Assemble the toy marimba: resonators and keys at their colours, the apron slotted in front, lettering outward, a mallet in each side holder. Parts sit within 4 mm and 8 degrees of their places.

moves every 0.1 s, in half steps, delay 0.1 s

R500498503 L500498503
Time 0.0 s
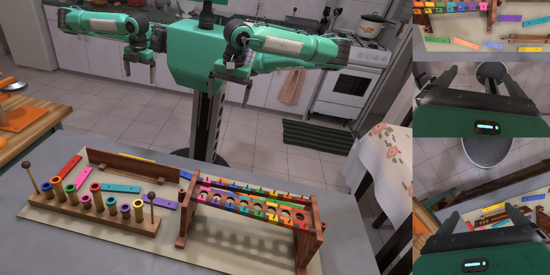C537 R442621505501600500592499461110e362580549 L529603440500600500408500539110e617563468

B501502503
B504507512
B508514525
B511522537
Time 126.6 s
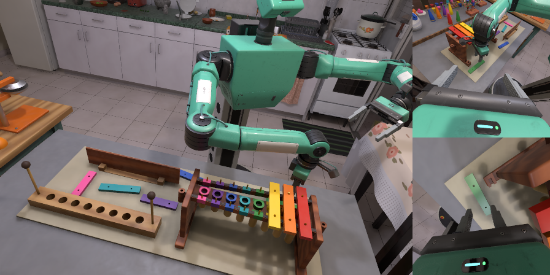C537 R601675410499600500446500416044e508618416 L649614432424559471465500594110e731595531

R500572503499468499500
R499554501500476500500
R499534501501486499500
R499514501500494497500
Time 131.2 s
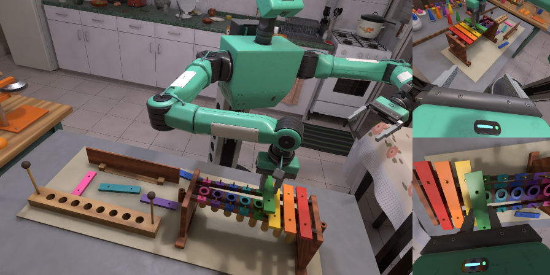C537 R561646380500600500402500518031e479605421 L649614432424559471465500594110e731595531

R490506493499504499500
hold
R499498504
hold
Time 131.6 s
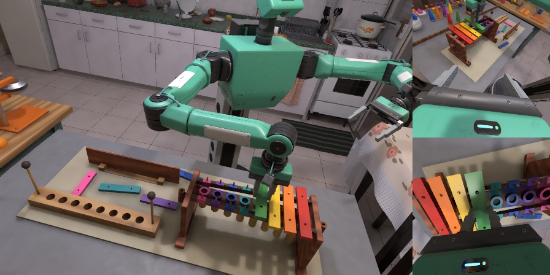C537 R557648377500600500403500523031e477606422 L649614432424559471465500594110e731595531

hold
R499500501501500501500
R500504503
R500510503
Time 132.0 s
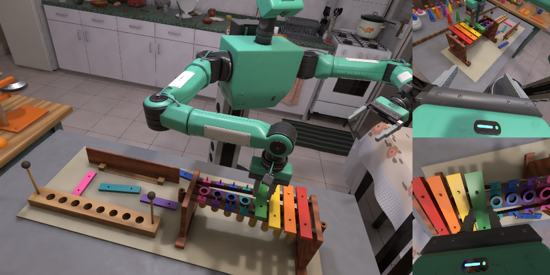C537 R557648377500600500403500522031e477606422 L649614432424559471465500594110e731595531

R499514501
R499520501
R499524501
R499516501
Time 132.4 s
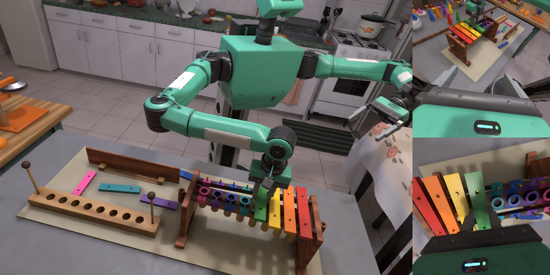C537 R558651377500600500403500522031e477607422 L649614432424559471465500594110e731595531

hold
hold
R499496501501500499510
R499498501501500499504
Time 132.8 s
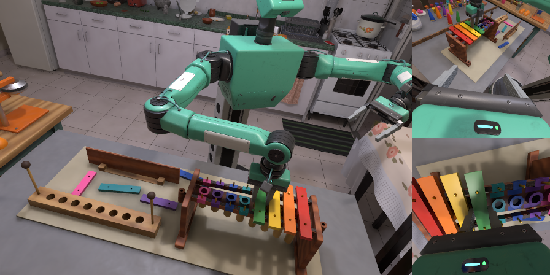C537 R558654377500600500403500522031e477609422 L649614432424559471465500594110e731595531

R499496501500500500500
R500482503e505484497
R493466505500504500500e501482499
R467462513500510500500e475486510
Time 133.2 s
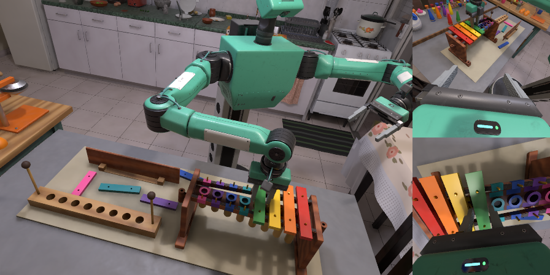C537 R557651377500600501403500523035e477607422 L649614432424559471465500594110e731595531

R439466523500516500509
R415476529500522500500
R403486534500524500500
R397494537500526500500
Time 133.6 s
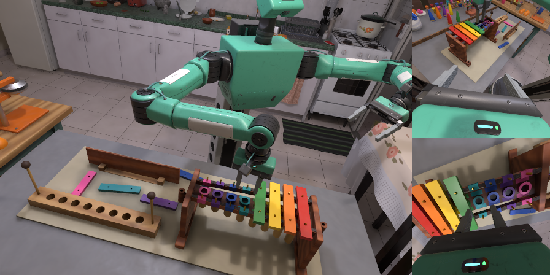C537 R543645382500600501407500536044e466604426 L649614432424558471465500594110e731595531

R397500537500526500500
R399502535500528500500
R399502535500528500500
R399502538501528501500
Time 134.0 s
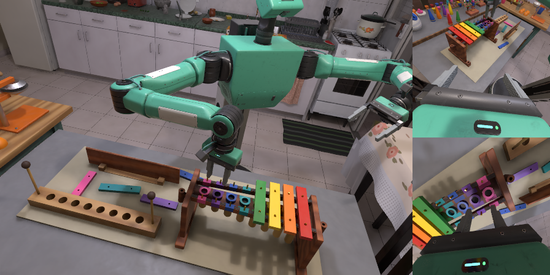C537 R520645390500600500416500555044e447605440 L649614432424559471465500594110e731595531

R399506538501528501500
R400508537500528500500
R400510537500528500500
R400512537500530500500
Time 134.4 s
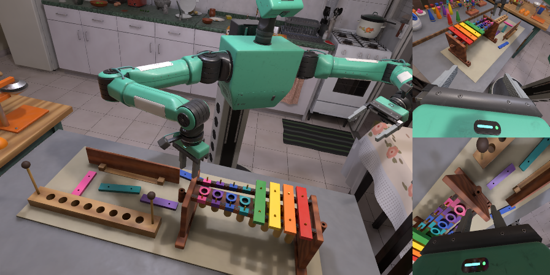C537 R498647398500600500430500571044e431605457 L649614432424559471465500594110e731595531

R401516535500530500500
R401518535501530501500
R401522535501528501500
R404528535499528501500
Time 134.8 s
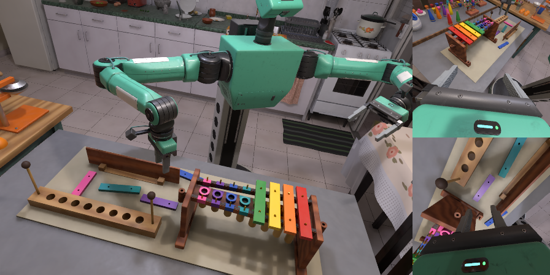C537 R476651406500600500448500586044e420604477 L649614432424559471465501594110e731595531

R407534535499528501500
R408540534500528500500e481492569
R413548532500528500500e488496562
R418558529500528500500e492492551
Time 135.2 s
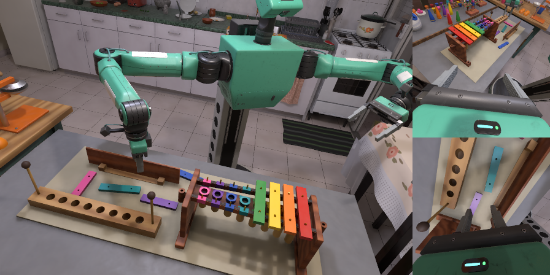C537 R455660413501600500468500595044e415601495 L649614432424559471465501594110e731595531

R425566530500528500500e494494543
R435576525499528501500
R447584520499526501500
R465588515500522500500
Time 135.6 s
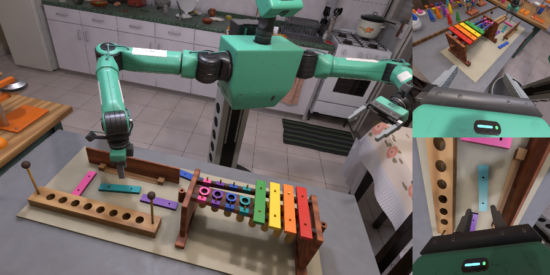C537 R441673418500600500487500599044e414600505 L649614432424559471465501594110e731595531

R481582510500520500500
R490560505499516501500
R496536504499510501500
R500516503
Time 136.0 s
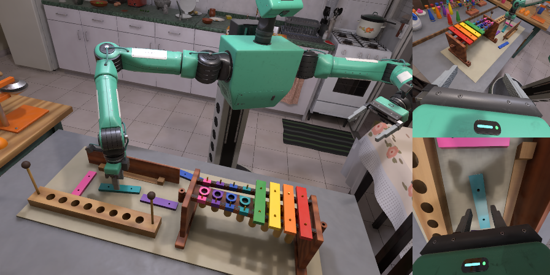C537 R435691420500600500502500600044e414599503 L649614432424559471465500594110e731595531

hold
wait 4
R503496503
hold
hold
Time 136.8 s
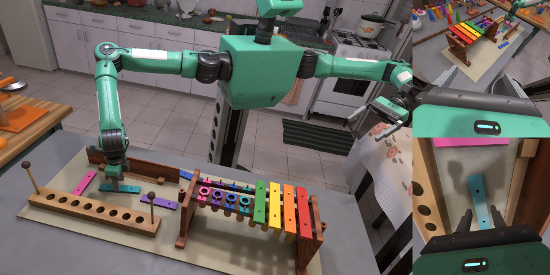C537 R435693420500600500503500600044e414599502 L649614432424559471465500594110e731595531

hold
R501510501
R503522500
R501524499
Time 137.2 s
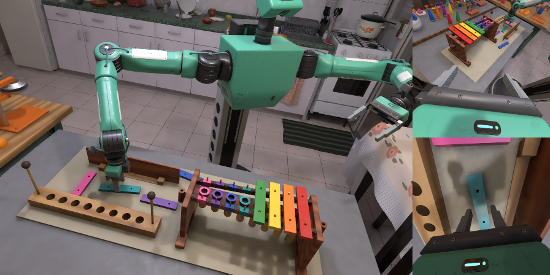C537 R435694420500600499503501600044e414599502 L649614432424559471465501594110e731595531

R500520500
R500512503
R502502504
hold
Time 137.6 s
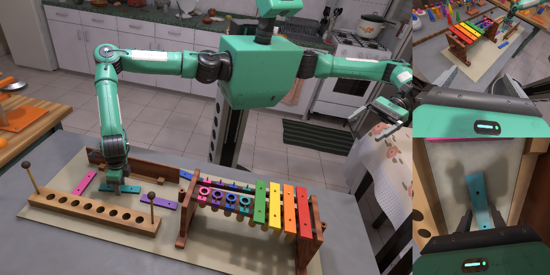C537 R435699420500600500503500600044e414600499 L649614432424559471465500594110e731595531

R501496501500500500480
hold
hold
hold
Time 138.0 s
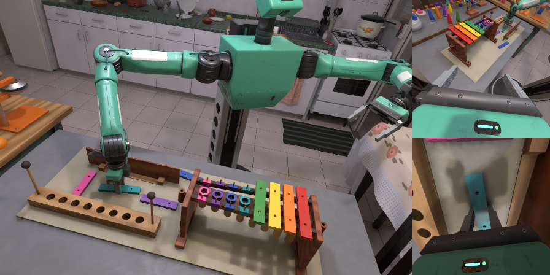C537 R435699420500600500503500600031e414600499 L649614432424559471465500594110e731595531

R500494503
R500478503500496500500
R503456500500492500504e497500519
R510426498500484500500e496504526
R517404496500476500500
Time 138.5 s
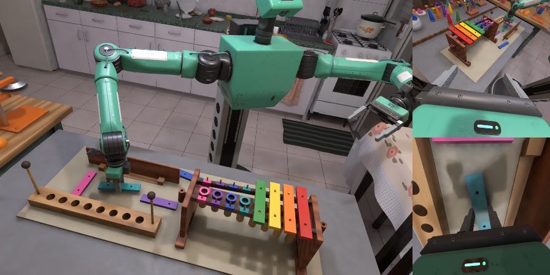C537 R435694420500600500500500600031e414600501 L649614432424559471465500594110e731595531

R531398493500474500500
R543404488500474500500
R557412481500472500500
R567420476500470500500
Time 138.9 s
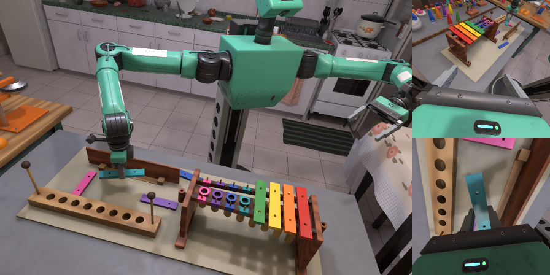C537 R440676418500600499484501599031e414600505 L649614432424559471465501594110e731595531

R575430476500470500500
R583438473500470500500
R589448469500470500500
R592456469500470500500
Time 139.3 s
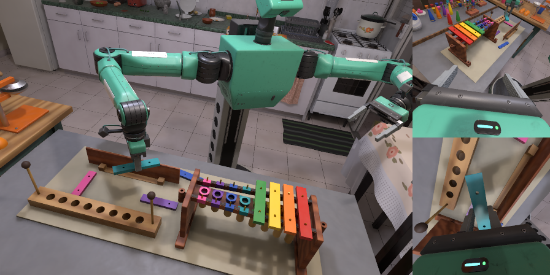C537 R458657412500600499459501591031e415601494 L649614432424559471465500594110e731595531

R595462469501470499500
R596468468501470499500
R597474466500470500500
R599478468499470499500
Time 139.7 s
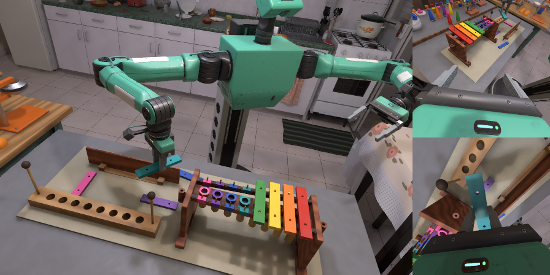C537 R476650405500600500441500581031e421604476 L649614432424559471465500594110e731595531

R599480468499468499500e550500411
R599484468500468500500e556496410
R600488466500470500500
R602490467499472499500
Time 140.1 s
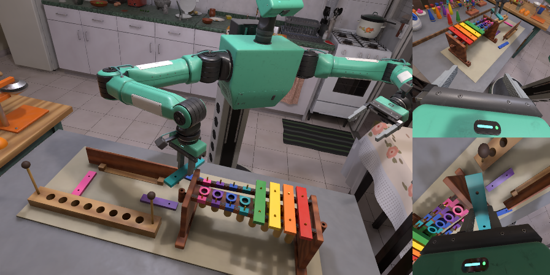C537 R501645396500600500422500562031e432604456 L649614432424559471465501594110e731595531

R602492467499472499500
R599494468500472500500
R600496466500472500500
R599498468499472499500
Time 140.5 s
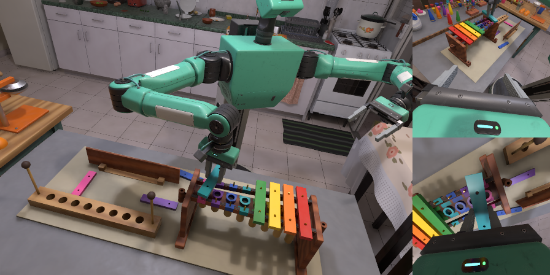C537 R523644388500600501410500544031e448605439 L649614432424559471465500594110e731595531

R590502471499476499500e576494448
R576508474499480499500e571494456
R550512483499486499500e548506473
R522516493499492499500
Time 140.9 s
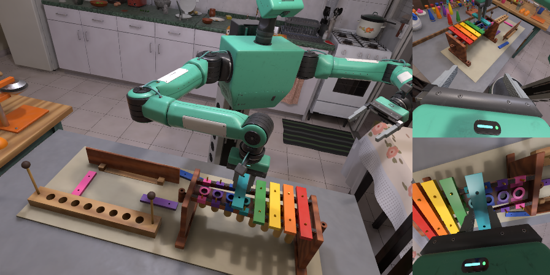C537 R544645381500600501403500526031e464604427 L649614432424559471465500594110e731595531

R506510500
hold
hold
hold
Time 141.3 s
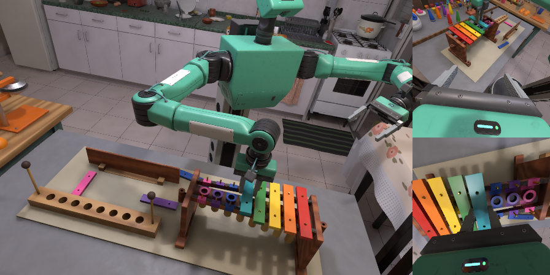C537 R547647380501600500403501522031e467606426 L649614432424559471465501594110e731595531

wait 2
R496500502
hold
R497498503
hold
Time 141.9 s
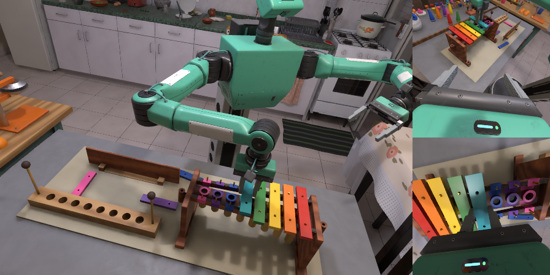C537 R547648380501600500403501522031e467606426 L649614432424559471465500594110e731595531

hold
R499502501499500501500
R500504503
R500510503
R499514501
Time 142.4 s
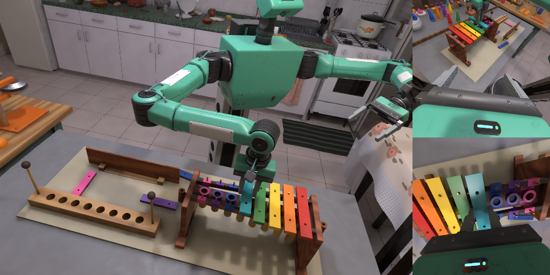C537 R547648380500600500403500522031e467606426 L649614432424559471465500594110e731595531

R499520501
R500522503
R500514503
R499502501
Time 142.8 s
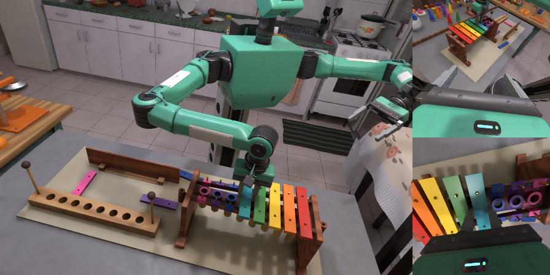C537 R547653380500600500403500522031e467608426 L649614432424559471465500594110e731595531

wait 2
R499498501500500500510
R499498501500500500504
R499490501
R500476503
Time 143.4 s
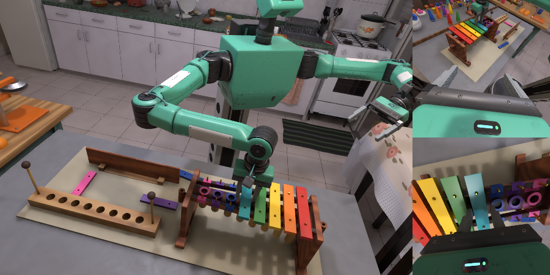C537 R546653380500600500403500522035e467608426 L649614432424559471465501594110e731595531

R490466518500492500500
R474466541500482500500
R461474562500474500509
R452482575500468500500
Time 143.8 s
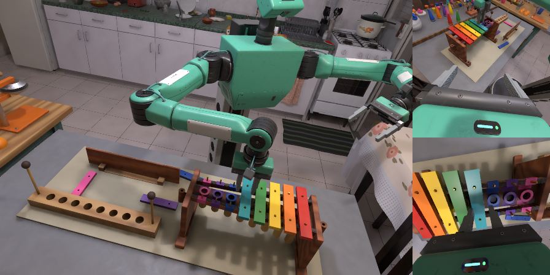C537 R544647384500600500401500516035e463606428 L649614432424558471465500594110e731595531

R449488581500464500500
R449494581500464500500
R452500578500464500500
R453506576503464500500
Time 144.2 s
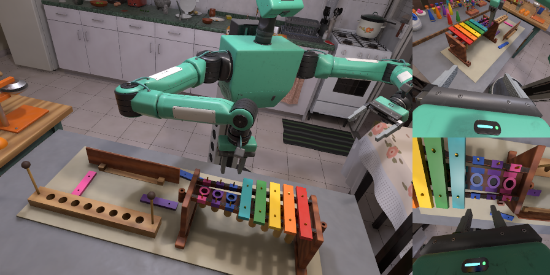C537 R534645401500600499400500490044e450605437 L649614432424559471465501594110e731595531

R452514575503464500500e449498551
R453520573501464501500e449498554
R456528570500464500500e452504557
R460538566500464500500e455506556
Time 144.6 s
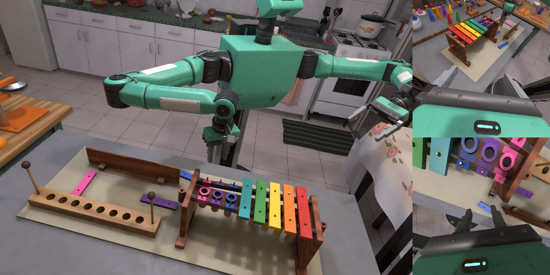C537 R524648417500600499407499463044e437605449 L649614432424559471465500594110e731595531

R462548560501464501500
R468558554503464500500
R473566545503464500500
R477574538500464500500
